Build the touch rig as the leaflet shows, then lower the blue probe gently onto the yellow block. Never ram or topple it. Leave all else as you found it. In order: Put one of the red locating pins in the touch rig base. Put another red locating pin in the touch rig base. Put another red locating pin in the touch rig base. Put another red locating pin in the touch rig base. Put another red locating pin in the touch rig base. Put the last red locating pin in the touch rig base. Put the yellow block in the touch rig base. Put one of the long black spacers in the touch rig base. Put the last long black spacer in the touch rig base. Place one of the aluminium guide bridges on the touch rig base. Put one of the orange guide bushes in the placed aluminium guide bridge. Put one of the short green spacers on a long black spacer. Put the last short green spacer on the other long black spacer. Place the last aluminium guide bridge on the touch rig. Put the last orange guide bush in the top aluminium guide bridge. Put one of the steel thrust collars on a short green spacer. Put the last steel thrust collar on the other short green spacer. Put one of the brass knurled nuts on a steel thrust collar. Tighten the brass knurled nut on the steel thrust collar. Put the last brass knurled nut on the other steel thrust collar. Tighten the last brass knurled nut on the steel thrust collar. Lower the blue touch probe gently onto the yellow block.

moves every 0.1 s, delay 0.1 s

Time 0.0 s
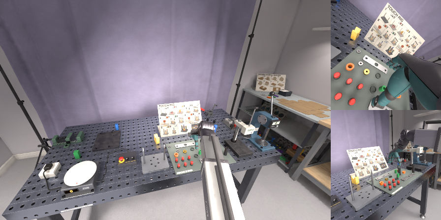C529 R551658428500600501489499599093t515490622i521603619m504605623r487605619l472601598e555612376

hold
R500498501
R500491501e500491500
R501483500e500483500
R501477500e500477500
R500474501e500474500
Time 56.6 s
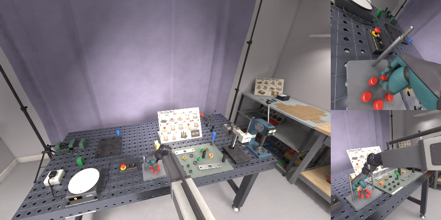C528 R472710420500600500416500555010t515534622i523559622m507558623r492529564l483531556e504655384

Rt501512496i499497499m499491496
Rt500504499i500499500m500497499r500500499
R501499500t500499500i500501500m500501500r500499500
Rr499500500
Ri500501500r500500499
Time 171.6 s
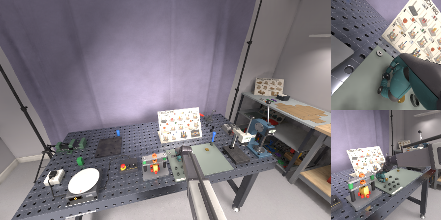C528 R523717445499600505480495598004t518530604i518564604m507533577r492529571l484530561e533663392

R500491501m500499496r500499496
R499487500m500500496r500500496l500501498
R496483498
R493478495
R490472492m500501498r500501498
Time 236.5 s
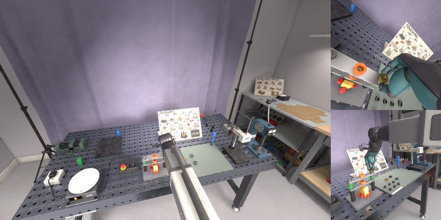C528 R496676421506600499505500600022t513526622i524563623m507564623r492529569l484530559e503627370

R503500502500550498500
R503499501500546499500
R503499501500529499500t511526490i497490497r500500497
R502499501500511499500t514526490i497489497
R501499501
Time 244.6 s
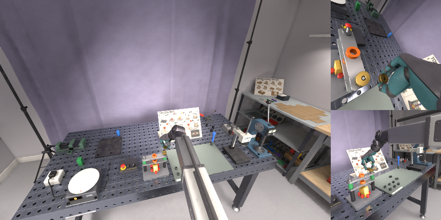C528 R496678437505600506423500564023t515527622i523564623m507565623r493529564l483531557e521629394

R464482489500482501500
R464484486500482501500
R464487484499482501500
R465489480499482501500
R467492476499482500500
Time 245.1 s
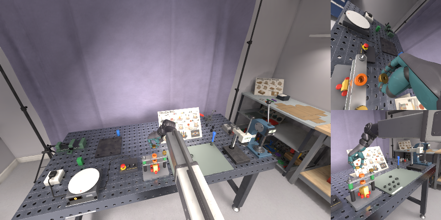C528 R476669429503600507406500534023t515527622i523564623m507565623r493529564l483531557e508621395

R471498472499482500500
R477503471499484501500
R485505475499487501500
R492505481499490501500
R497503490
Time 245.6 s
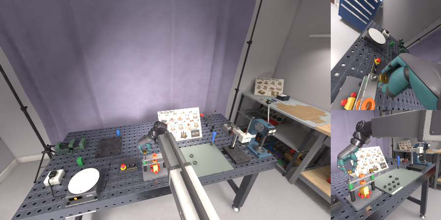C528 R462669414500600507400500504023t515527622i523564623m507565623r493529564l483531557e497621389

R500501498500499500500
hold
hold
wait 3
R500502500
R499503499
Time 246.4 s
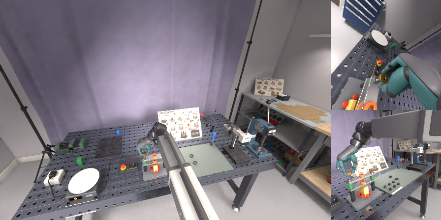C528 R462670413500600507400500503023t515527622i523564623m507565623r493529564l483531557e497622389

R499504500
R499504500
R500504500
R501505500
R501508501m499490496
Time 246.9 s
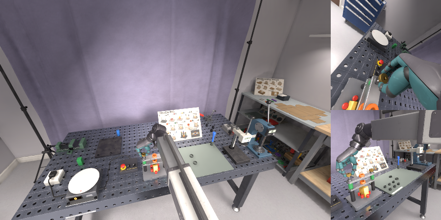C528 R461672413500600507400500503023t515527622i523564623m507565623r493529564l483531557e496624388

R501509501
hold
R501501500
hold
R501501501
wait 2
R501501501500521500500
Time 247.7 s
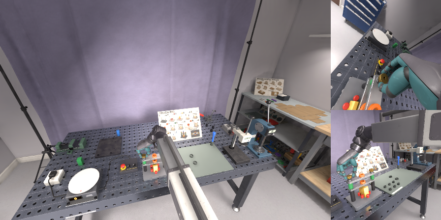C528 R461675413500600507400500503023t515526622i523564623m506564622r493529564l483531557e496626388

R500502502500543500500
R501502502500551499500
R501501503500551499500
R502501503501551499500
R502501502501551499500
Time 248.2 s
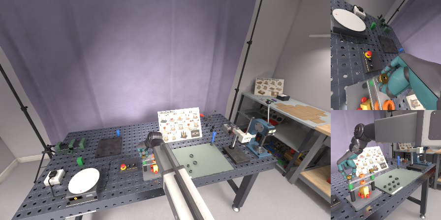C528 R461675413505600503432501574023t515526622i523564623m506564622r493529564l483531557e488626369

R502501502502552499500
R503501502502552499500
R504501502501552499500
R504501503500552499500
R504500502500552498500
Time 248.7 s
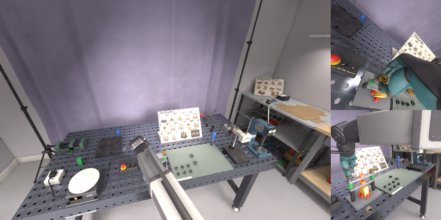C528 R462675413506600499513501599023t516526622i524564623m506564622r493529564l483531557e472626365

R504500502500552498500
R504500501500551498500t500519495m500493497
R503500501500551499500
R503500501500552499500
R504500500499548499500
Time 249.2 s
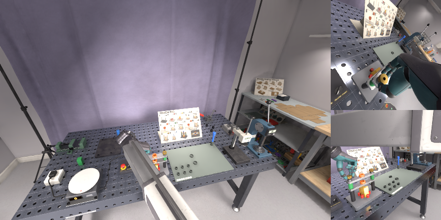C528 R462675413502600494589501545023t515525622i523563623m506563622r493529564l483531557e453626380

R503500500499530498500
Rt502520494i499493498
hold
hold
R503499500t501510498i499497500m500496499
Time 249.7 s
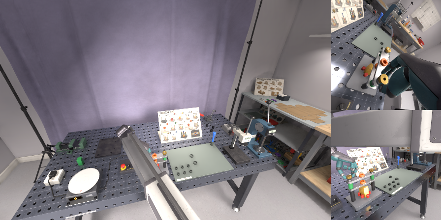C528 R462675413500600493600500501023t514525622i524562623m506563622r493529564l483531557e449626391

R503499500500497500500t500499500i499500500m500499500r500500499
R502500501500478500500i500501500m500501500r500500499
R501500501500457500500r499500500
R501500501500447500500t500501500i500501500m500502500r499500500
R501500501500446500500t499500500i500502500m500502500r500500499
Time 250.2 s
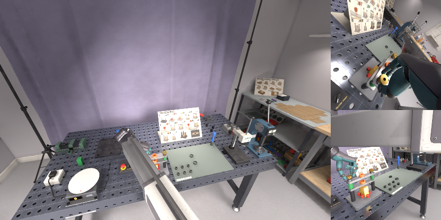C528 R462675413503600493590500543027t514522623i523564623m506564622r492529564l483531557e451626383

R500500501500446501500t499497499i500505500m500505500r500500501l500500501
R500499500501445501500t500498499i500507500m500506500r500500505l499501504
R500499500501445501500i500506500r499501510l500500506
R500499500500445501500t501502500i500504500m500503501l500500510
R500500500500445502500r499502508l500501507
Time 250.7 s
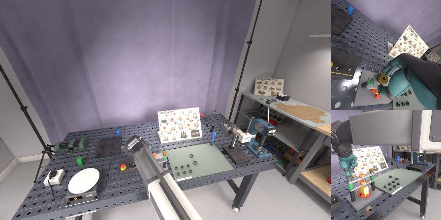C528 R462676414508600498509501600036t514520622i523571623m506571622r492529571l482531561e469626366

R500500500501446502500t501503500l500501506
R501499500501446502500m500501500
R501499500500446502500r500501501
R501499500499445502500l500500502
R501499500499445502500
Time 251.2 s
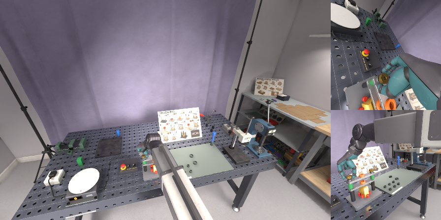C528 R461676413506600505420501560035t515523622i523572623m506572623r491531578l482532568e490626372

R502499500499446502500l500500502
R502499500499446502500
R502499500499445501500
R502499500499446501500
R503499500498446501500
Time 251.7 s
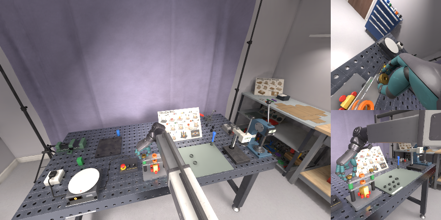C528 R461675412498600508408501462035t515523622i523572623m506573623r491532578l482532570e494626396

R503499501498449500500
R501499501498468500500
R501499501
hold
R501499501500500500500
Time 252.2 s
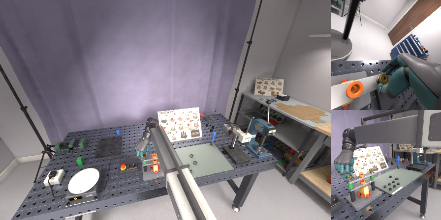C528 R461675412494600504445500417035t515523622i523572623m506573623r491532578l482532570e485626412

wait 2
Rt500502500i500497500m500498500
R502499500t500505500i500494500m500495500
Rm500495500
R501500501t500499500i500494500m500495500
R501500501t500499500i500494500m500495500
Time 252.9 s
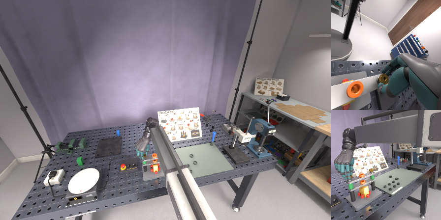C528 R462675412494600504445500417027t515525622i523566623m506567623r491532578l482532570e485626412

Ri500494499m500495500
R501499501t500502500i500498500m500499500
R501499502500504500500t501509498i500496499m500497498r500499498l501500500
R501500502500523500500t501516496i499492499m499494497r500499496l501500497
R501500501500543499500t502519494i498489497m499490496l502499496
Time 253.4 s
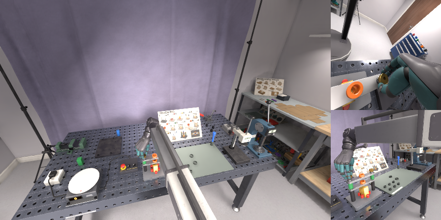C528 R461675413494600504439500421025t515526622i524565623m507566623r491531578l482532569e485626412

R500500500500552500500t502516495i498488497r500499496l502499496
R500500501501554500500t502517495i498487497m500489496r500499496l501499496
R500500501501554500500m500491497r500499496l501499496
R501500502501555500500r500499496l501499496
R501500502501554500500r500499496l501500496
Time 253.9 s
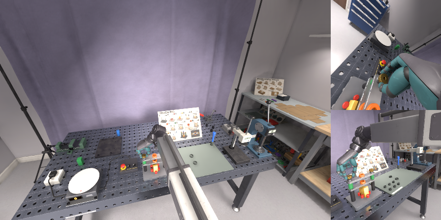C528 R461675413501600506400501508022t514526622i525563623m506564623r492530572l483530563e496626391

R501500502502554499500
R502500502502554499500t503518494r500499496
R503500502501554499500r500499496l500501498
R503500502501554499500
R503500502502555499500r500500496
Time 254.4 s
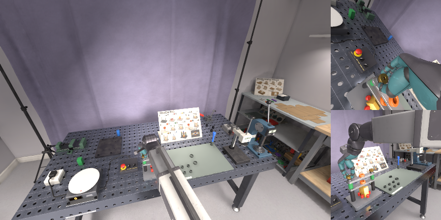C528 R461675413506600501464501593022t515526622i525563623m506564623r492528567l484531558e483626366

R503500502501555499500
R503500502501554498500
R503500501501554498500
R502499501500554499500t500520494m500494498r500500497
R502499501500555499500
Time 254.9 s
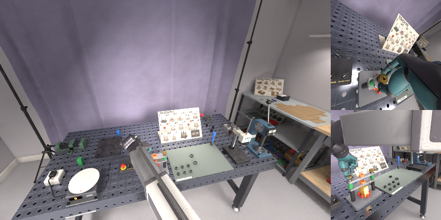C528 R462675413505600496553501585022t516525622i525562623m506563622r492529566l483531557e465626367

R502499501500554499500
R503499500499553499500
R503499500499549499500
R502499500499531499500
R501499500499511500500
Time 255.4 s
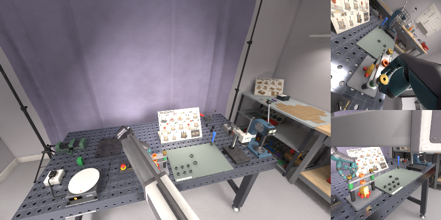C528 R463675413501600494600500505022t513525622i525561623m506563623r492528565l483531557e449626388

Rt505521493
hold
Rt504516495i498493498m500495498l501500500
Rt501505499i499498500m500498500r500500499l501500500
R501498501500496501500t499500500i500499500m500501500r500500501l500500501
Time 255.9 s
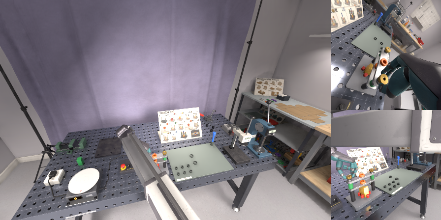C528 R462675413500600493600500501023t514525622i525562623m506563623r492528564l483531556e448626391

R501499501500477501500t499499500i500499500r500500501l500500501
R501500501499457501500i500501500m500501500r499500500
R500500500499448500500t499500499r500500499
R500500500500445500500t499498500i500503501m500503500
R500500500501445501500t500495499i500508500m500508499r500500503l500500503
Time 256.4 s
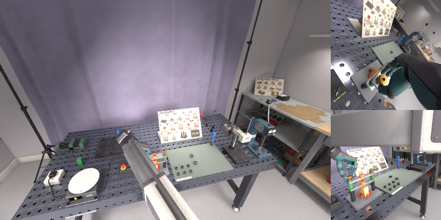C528 R462675413505600493580500561027t513522622i525564623m506565623r492528565l483531557e453626379

R500500500501445502500t501496500i500512500m500507500r500501506l500500505
R499501500500445502500t502499500i500509500m500505500l499501510
R499501500500446501500t501503500l499501506
R500500500500445502500t501504500i499499499r499501503l500500503
R500499500500445502500t501504500r499501503l500501502
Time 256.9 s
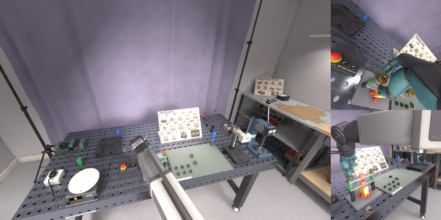C528 R462675413508600499489502599039t514520622i525574623m506572623r492529572l482532565e474626365

R500499500500446502500l500501502
R501499500500446503500i500499500r500501503l500501502
R501499500500445503500r500501503l500501502
R501499501500445503500r500501503
R501500501499446502500l500500504
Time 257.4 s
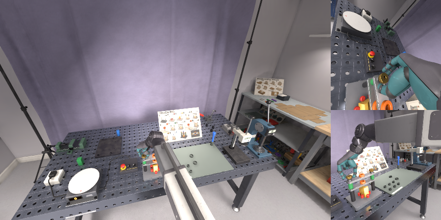C528 R461675413505600507409501542035t515523622i524572623m506572623r491531577l482533567e493626376

R501500500499445502500
R502499501499444502500
R502499501498446501500
R501499501498446501500
R501499502499449501500
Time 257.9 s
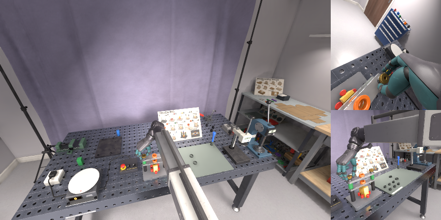C528 R462675412497600507417501444035t515523622i524572623m506572623r491531578l482532571e493626401

R501499502499468501500
hold
R501499500499498500500
hold
Rt500502500i500498500m500498500
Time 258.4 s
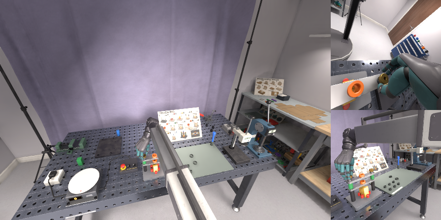C528 R462675412494600504445500417035t515523622i524572623m506572623r491531578l482532571e485626412

Rt500505500i500494500m500495500
Rm500495500
Rt500505500i500494500m500495500
Rt500499500i500494500m500495500
Rt500499500i500494500m500499500
Rt500506498i499497499m500498499
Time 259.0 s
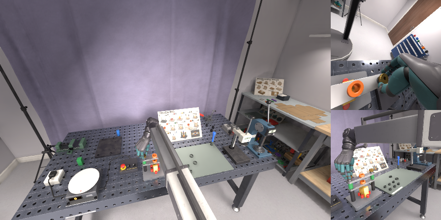C528 R462675412494600504445500417026t515525622i524565623m506567623r491531578l482532571e485626412

R501500501t501514496i499495499m500495498r500499496l501500497
R501500501500504500500t501516496i499495499m500494498l502499496
R500500501500523500500t501513497r500499496
R500500501500543500500t501514496i499493498r500499496l502499496
R500500500500552500500m499493497r500499496l501499496
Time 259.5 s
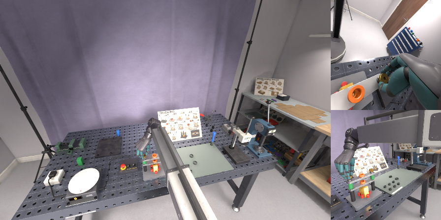C528 R461675413496600505426500433023t515528622i524565623m507566623r492531575l483531567e488626410

R499500501501553500500t501515495i498491498m499492497r500499496
R500500502501553500500t502518494i498491498m499491497r500499496l501499496
R500500502501554500500r500499496l501500496
R500501502501555500500i498490498r500499496
R500501502501554499500r500499496l500500498
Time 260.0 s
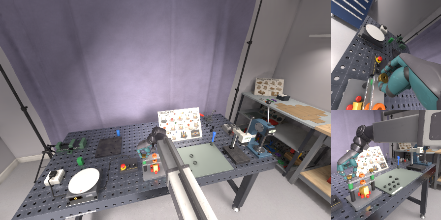C528 R461675413502600506404501528023t516528622i524565623m506566623r492529570l484530560e496626385

R501501503501554499500r500500496l500500498
R501501503501554499500
R502501503501554499500t500518494r500500497l500501499
R503501503501554499500
R503500503501555499500r500500497
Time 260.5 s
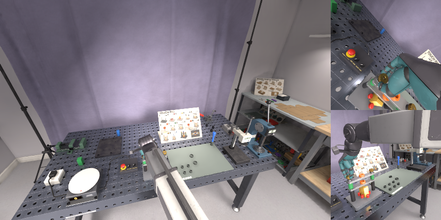C528 R461675413506600500483501599023t517527622i524565623m506565623r492528565l483531557e479626365

R503500503501555498500
R503500502500554498500
R504500502500554499500
R504500502500554499500
R504500501499554498500
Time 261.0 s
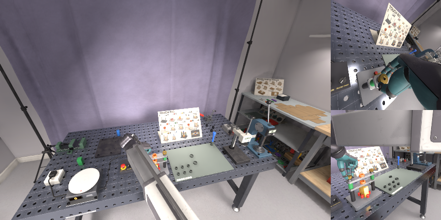C528 R462675413503600496569501572023t516526622i524563623m506564623r492529564l483531557e460626371

R504500500498554499500
R503500500498551499500
R503499500498532499500
hold
hold
